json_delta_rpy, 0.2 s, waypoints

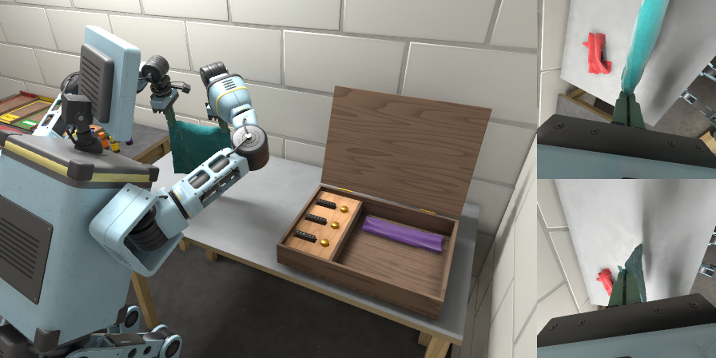R 567 -110 288, 18 6 -98, -94 -28 -19, 2. L 511 84 293, 18 6 -98, -94 -29 -19, 2. Base. Camera -356 -909 891, 69 46 -56, 54 -84 -3

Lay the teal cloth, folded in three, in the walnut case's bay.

{"right": {"position": {"x": 8.9, "y": -22.5, "z": 16.9}, "rotation": {"roll": 0.0, "pitch": -1.6, "yaw": 2.0}, "grip": 0.00}, "left": {"position": {"x": 1.7, "y": -25.7, "z": 16.9}, "rotation": {"roll": 0.0, "pitch": -1.6, "yaw": 2.5}, "grip": 0.00}, "base": {"forward": -0.2, "left": 0.4, "turn_left": 0.0}}
